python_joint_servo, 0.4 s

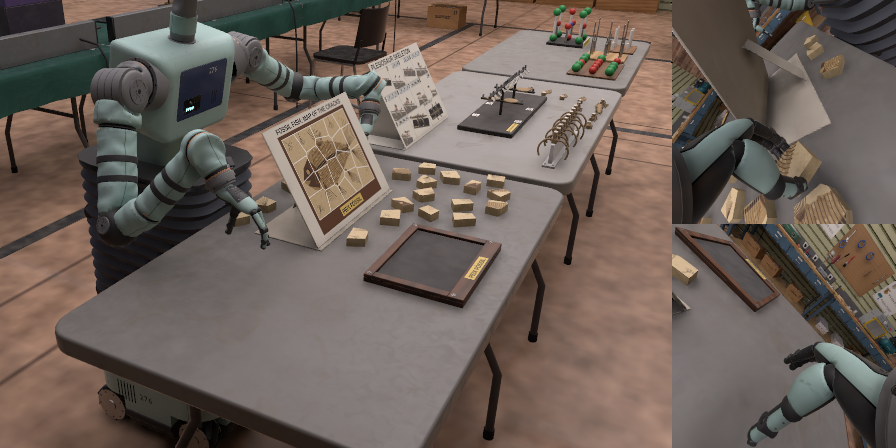R joints 19 26 9 133 67 -130 65, 451 -299 106, 0 0 -100, 100 -9 0, 81, tips 13 -10 103, 18 89 104, 3 90 105. L joints 5 59 13 107 123 -99 -26, 396 383 68, -1 0 -100, -37 93 0, 36, tips 13 -13 104, 18 -61 105, 3 -63 105. Torso joints 183. Base. Camera 1209 -1375 771, -41 80 -44, 89 46 2
right.servo_j([0.340, 0.449, 0.152, 2.313, 1.178, -2.266, 1.137])
right.gripper.move(0.081)
right.move_thumb(0.013, -0.010, 0.103)
right.move_index(0.018, 0.089, 0.104)
right.move_middle(0.003, 0.090, 0.105)
left.servo_j([0.087, 1.030, 0.218, 1.869, 2.141, -1.728, -0.457])
left.gripper.move(0.036)
left.move_thumb(0.013, -0.013, 0.104)
left.move_index(0.018, -0.061, 0.105)
left.move_middle(0.003, -0.063, 0.105)
torso.move(0.183)
base.move(0.000, 0.000, 0.000)

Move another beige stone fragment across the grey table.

right.servo_j([0.340, 0.449, 0.154, 2.315, 1.182, -2.269, 1.139])
left.servo_j([0.382, 0.959, 0.071, 1.659, 1.913, -1.638, -0.283])
left.gripper.move(0.021)
left.move_thumb(0.014, -0.032, 0.100)
left.move_index(0.017, -0.050, 0.102)
left.move_middle(0.003, -0.055, 0.103)
